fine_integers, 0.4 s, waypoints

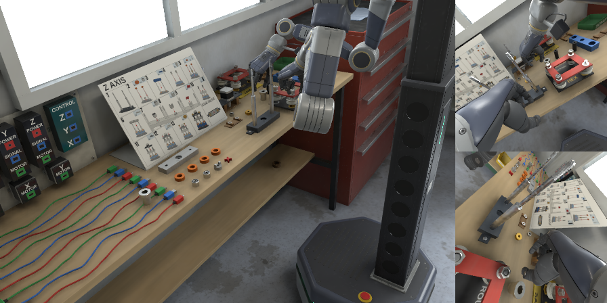R 494 -34 85, 23 -6 -97, 25 97 0, 20, tips 15 23 124, 15 72 125, 6 43 74, -10 40 65, -22 39 59. L 293 46 131, -1 -18 -98, -100 4 0, 18, tips 15 -24 124, 15 -70 126, 6 -44 74, -10 -40 66, -21 -39 59. Base. Camera -366 1196 698, 56 -65 -51, -79 -61 -8
49356,-3393,8524,3663,28811,-419,2001,1518,2258,12400,1525,7174,12546,646,4343,7402,-961,4001,6549,-2157,3873,5898,29265,4566,13150,20797,-21713,1830,1777,1523,-2399,12435,1506,-6967,12559,646,-4385,7443,-981,-4013,6595,-2146,-3930,5917,0,0,0

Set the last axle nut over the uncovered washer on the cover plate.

51454,3661,6653,-3140,27785,619,1926,1528,2233,12403,1520,7155,12542,643,4354,7426,-1042,4013,6648,-2142,3876,5910,29268,4580,13143,20799,-21716,1818,1754,1537,-2388,12437,1496,-6938,12554,641,-4397,7466,-987,-4032,6568,-2125,-3941,5920,-3,-2,2
